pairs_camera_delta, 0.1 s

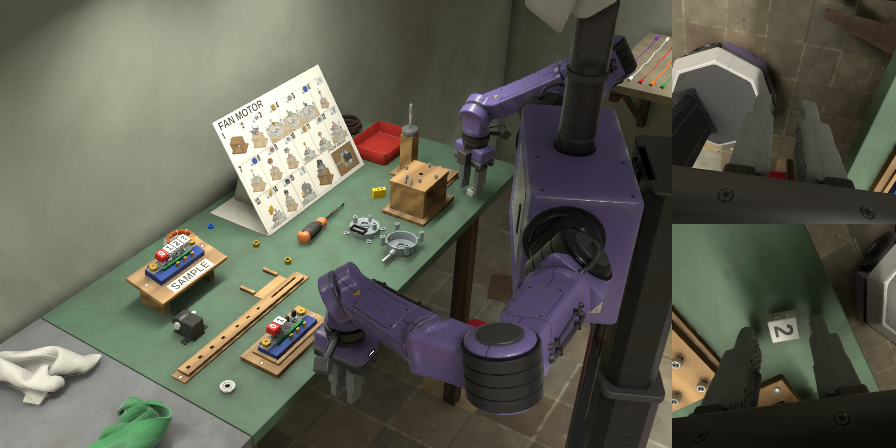R 350 -98 2071, 1 83 55, 59 44 -68, 40. L 17 278 1344, 1 83 56, -82 -31 48, 22. Base. Camera 1916, -1 -83 -55

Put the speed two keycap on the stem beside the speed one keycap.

R: position x=+1 y=+6 z=+4 | L: position x=+0 y=+0 z=+0 | base forward=+0 left=+0 turn_left=+0.0
